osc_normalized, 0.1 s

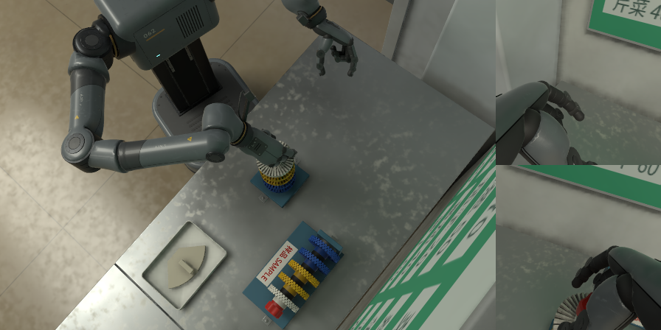R 575 48 259, -11 37 -92, 98 20 -3, 30, tips 18 15 124, 26 79 125, 6 44 75, -13 41 67. L 490 289 271, 54 -44 -72, -55 -83 10, 37, tips 17 -10 123, 27 -83 125, 6 -44 75, -13 -40 67. Base. Camera 978 -138 1534, -31 7 -95, 55 82 -12

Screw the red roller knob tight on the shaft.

[-0.019, -0.111, 0.004, 0.000, 0.000, 0.000, 0.35, -0.002, -0.010, 0.000, 0.000, 0.000, 0.000, 0.000, 0.000, 0.000, 0.000, 0.000, 0.000, 0.007, -0.004, -0.005, 0.000, 0.000, 0.000, 0.24, 0.000, 0.000, 0.000, 0.000, 0.000, 0.000, 0.000, 0.000, 0.000, 0.000, 0.000, 0.000, -0.001, 0.000, 0.002]
